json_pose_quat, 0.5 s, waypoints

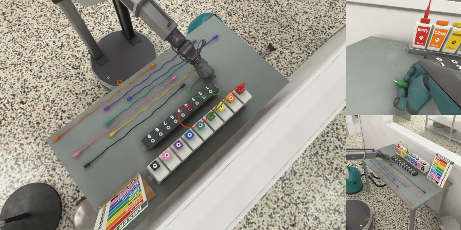R 731 257 -3, 6 51 -86, 99 -10 0, 7, tips 18 29 104, 18 66 104, 6 36 86, -8 31 79, -18 32 70. Base. Camera 1008 -258 948, -20 18 -96, 61 79 2
{"arm": {"position": [0.731, 0.257, -0.003], "rotation": [0.178, -0.715, -0.646, -0.201], "gripper": 0.007, "thumb": [0.018, 0.029, 0.104], "index": [0.018, 0.066, 0.104], "middle": [0.006, 0.036, 0.086], "ring": [-0.008, 0.031, 0.079], "little": [-0.018, 0.032, 0.070]}, "base": [0.000, 0.000, 0.000]}

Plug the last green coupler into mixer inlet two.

{"arm": {"position": [0.730, 0.258, -0.006], "rotation": [0.180, -0.718, -0.642, -0.200], "gripper": 0.000, "thumb": [0.018, 0.034, 0.104], "index": [0.019, 0.058, 0.104], "ring": [-0.008, 0.031, 0.078], "little": [-0.018, 0.032, 0.071]}}
